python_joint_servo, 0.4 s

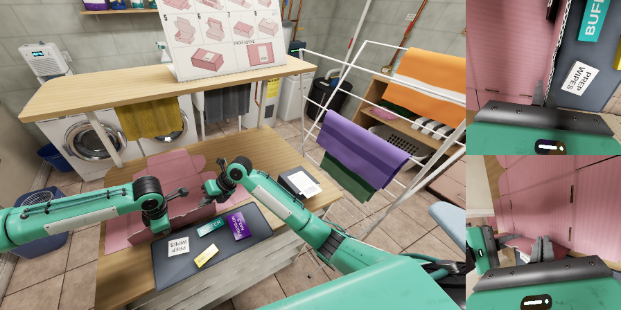R joints 26 20 -34 108 59 -85 34, 524 -20 52, 6 63 -77, 26 -76 -60, 3. L joints 72 36 -95 114 70 -82 -2, 478 118 24, 0 0 -100, -99 -16 0, 3. Torso joints 688. Base. Camera 136 -22 636, 71 -20 -67, -27 -96 0
right.servo_j([0.457, 0.346, -0.601, 1.887, 1.027, -1.485, 0.597])
right.gripper.move(0.003)
left.servo_j([1.264, 0.636, -1.665, 1.981, 1.228, -1.424, -0.031])
left.gripper.move(0.003)
torso.move(0.688)
base.move(0.000, 0.000, 0.000)

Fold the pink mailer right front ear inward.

right.servo_j([0.455, 0.347, -0.601, 1.887, 1.027, -1.484, 0.595])
right.gripper.move(0.006)
left.servo_j([1.261, 0.633, -1.663, 1.975, 1.232, -1.420, -0.033])
left.gripper.move(0.000)
